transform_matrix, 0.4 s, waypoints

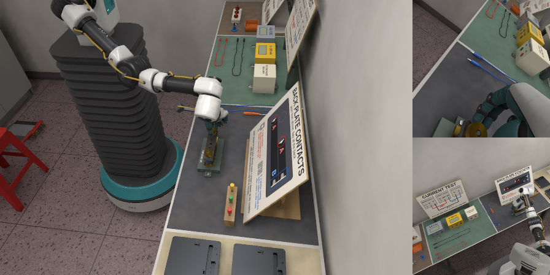R 535 -364 89, 0 0 -100, 9 100 0, 24, tips 15 28 124, 23 67 125, 6 67 125, -10 40 66, -21 39 60. Base. Camera 676 -1169 877, -14 69 -71, 99 15 -5
matrix: -0.996 0.090 -0.001 0.535 0.090 0.996 0.000 -0.364 0.001 0.000 -1.000 0.089; gripper: 0.024; thumb: 0.015 0.028 0.124; index: 0.023 0.067 0.125; middle: 0.006 0.067 0.125; ring: -0.010 0.040 0.066; little: -0.021 0.039 0.060
base: 0.000 0.000 0.000

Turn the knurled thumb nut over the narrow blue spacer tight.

matrix: -0.841 0.540 -0.003 0.535 0.540 0.841 -0.004 -0.364 0.001 -0.005 -1.000 0.089; gripper: 0.006; thumb: 0.018 0.050 0.117; index: 0.023 0.055 0.122; middle: 0.006 0.057 0.121; ring: -0.010 0.040 0.062; little: -0.021 0.039 0.056
